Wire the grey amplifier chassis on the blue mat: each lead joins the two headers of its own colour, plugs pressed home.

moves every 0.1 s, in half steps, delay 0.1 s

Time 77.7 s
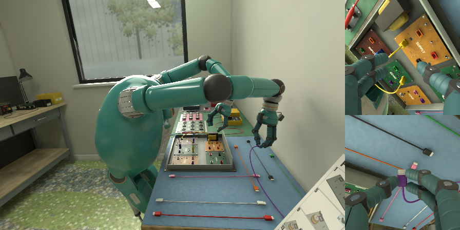C516 R592590430479598494527500404009t500486645i512512646m488512646e538523401 L558593498462591515560536428041t500530645i512471646m488471646e556509553

R490430446501586518500 L495484496495472498500
R487432445503584517500 L497486495495470498500
R486432443507584517500 L497486495495470498500
R491430443509586516500 L495486496496470498500
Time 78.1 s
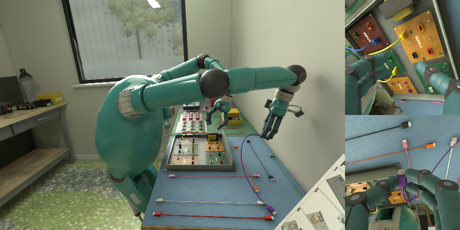C516 R589575419469594513462500407009t500486645i512512646m488512646e534519396 L557590497461592502575533442041t500530645i512471646m488471646e555506559

R497430442511586515500e468476463 L496486498495470496500
R500430443513586511500 L496486498495472496500e486476524
R498432444514586508500 L495484496496472498500
R494428446515582505500 L494482494495470496500
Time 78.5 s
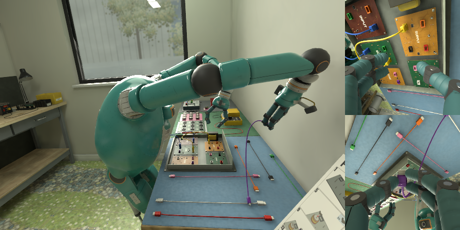C516 R588560407477589539413500450009t500486645i512512646m488512646e527515387 L557587496464593491587529459041t500530645i512471646m488471646e552502565

R489434453515576505500 L494488497495470496500
R487430468513562502500 L496486498495470496500
R484430488507544501500 L495484496496472498500
R483430510500526500500 L495486496498472497500
